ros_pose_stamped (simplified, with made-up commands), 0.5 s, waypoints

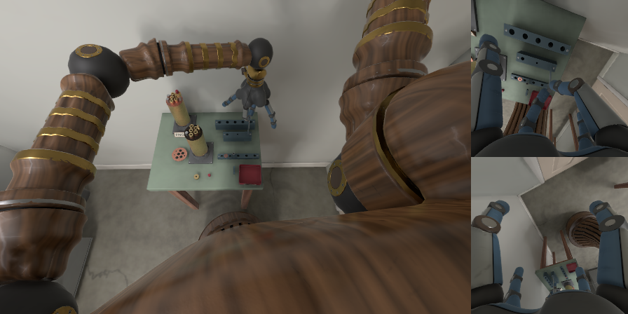R 108 -751 427, 0 0 -100, 0 100 0, 195, tips 0 -110 179, 109 0 179, 0 109 179, -109 0 179. L 536 -274 196, -1 4 -100, 65 -76 -3, 7, tips 0 13 178, 128 0 172, 0 -14 179, -116 0 177. Base. Camera 93 -29 828, 39 -16 -91, -37 -93 0
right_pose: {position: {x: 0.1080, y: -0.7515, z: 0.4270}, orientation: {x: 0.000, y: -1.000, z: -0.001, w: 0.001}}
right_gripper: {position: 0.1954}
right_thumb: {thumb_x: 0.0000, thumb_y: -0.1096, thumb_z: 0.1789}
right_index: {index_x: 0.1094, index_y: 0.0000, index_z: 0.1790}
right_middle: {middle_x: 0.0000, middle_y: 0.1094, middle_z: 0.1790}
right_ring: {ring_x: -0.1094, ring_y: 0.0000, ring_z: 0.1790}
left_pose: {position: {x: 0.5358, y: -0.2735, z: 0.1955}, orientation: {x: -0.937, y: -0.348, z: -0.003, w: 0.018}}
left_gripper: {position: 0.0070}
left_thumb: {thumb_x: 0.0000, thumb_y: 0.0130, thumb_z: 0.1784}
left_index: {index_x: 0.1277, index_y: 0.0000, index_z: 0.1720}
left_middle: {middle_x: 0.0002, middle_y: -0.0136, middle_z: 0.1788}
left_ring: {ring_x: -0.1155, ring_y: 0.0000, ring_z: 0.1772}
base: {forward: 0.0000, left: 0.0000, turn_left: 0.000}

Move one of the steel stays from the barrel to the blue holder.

right_pose: {position: {x: 0.1081, y: -0.7512, z: 0.4271}, orientation: {x: 0.000, y: -1.000, z: -0.001, w: 0.000}}
left_pose: {position: {x: 0.5355, y: -0.2731, z: 0.1842}, orientation: {x: -0.937, y: -0.348, z: -0.002, w: 0.017}}
left_gripper: {position: 0.0000}
left_thumb: {thumb_x: 0.0000, thumb_y: 0.0100, thumb_z: 0.1764}
left_index: {index_x: 0.1288, index_y: 0.0000, index_z: 0.1706}
left_middle: {middle_x: 0.0002, middle_y: -0.0076, middle_z: 0.1758}
left_ring: {ring_x: -0.1146, ring_y: 0.0000, ring_z: 0.1771}
base: {forward: 0.0000, left: -0.0001, turn_left: 0.000}
